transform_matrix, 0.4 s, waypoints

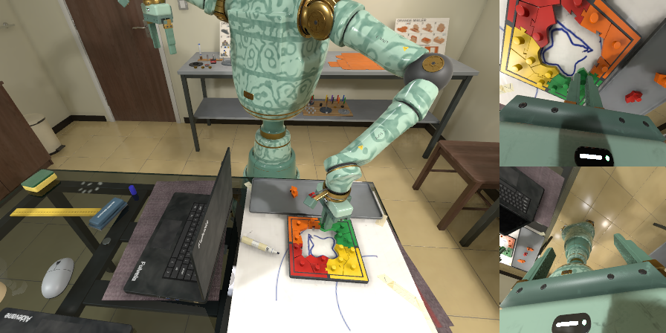R 386 -143 1207, 0 0 -100, 0 -100 0, 110. L 276 503 804, 1 -1 -100, -44 -90 0, 11. Base. Camera 733 708 1390, -49 -60 -63, -76 65 -3
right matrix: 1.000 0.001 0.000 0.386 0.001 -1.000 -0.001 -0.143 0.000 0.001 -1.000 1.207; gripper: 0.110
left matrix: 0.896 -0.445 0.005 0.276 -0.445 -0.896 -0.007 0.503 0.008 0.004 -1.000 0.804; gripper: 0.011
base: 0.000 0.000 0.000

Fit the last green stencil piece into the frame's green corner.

right matrix: 1.000 0.000 0.000 0.386 0.000 -1.000 -0.001 -0.144 0.000 0.001 -1.000 1.207
left matrix: 0.892 -0.451 0.006 0.276 -0.451 -0.892 -0.002 0.502 0.006 -0.001 -1.000 0.792; gripper: 0.007
